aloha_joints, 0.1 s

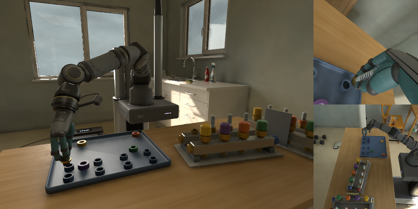R joints 16 63 -48 62 75 45 -55, 560 -371 80, 0 0 -100, 93 -38 0, 7, tips 12 27 105, 20 46 106, 5 47 105. Torso joints 573. Base. Camera 1050 -328 307, -90 39 -21, 39 92 0
[0.287, 1.098, -0.832, 1.082, 1.311, 0.790, -0.956, 0.09, 0.012, 0.027, 0.105, 0.020, 0.046, 0.106, 0.005, 0.047, 0.105, 0.573, 0.000, 0.000, 0.000]

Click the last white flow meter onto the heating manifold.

[0.284, 1.096, -0.833, 1.083, 1.310, 0.790, -0.954, 0.00, 0.014, 0.039, 0.101, 0.019, 0.040, 0.103, 0.005, 0.043, 0.103, 0.573, 0.000, 0.000, 0.000]
